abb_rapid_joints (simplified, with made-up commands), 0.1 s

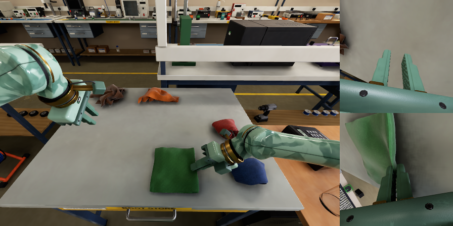R joints 79 57 -89 127 100 -51 76, 394 -88 828, 0 67 -74, -1 -74 -67, 4. L joints 89 58 -61 127 118 -123 16, 490 249 974, 35 0 -94, -94 1 -35, 20. Torso joints 230. Base. Head 0 43. Camera 197 0 1269, 73 0 -68, 0 -100 0
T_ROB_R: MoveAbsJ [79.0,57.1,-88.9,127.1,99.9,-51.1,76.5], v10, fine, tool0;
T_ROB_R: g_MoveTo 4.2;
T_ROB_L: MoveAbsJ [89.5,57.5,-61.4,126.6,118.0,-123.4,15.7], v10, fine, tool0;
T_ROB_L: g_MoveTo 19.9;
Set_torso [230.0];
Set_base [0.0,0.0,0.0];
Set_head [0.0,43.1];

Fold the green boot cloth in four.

T_ROB_R: MoveAbsJ [79.1,57.0,-88.9,127.1,100.0,-51.2,76.5], v10, fine, tool0;
T_ROB_R: g_MoveTo 20.2;
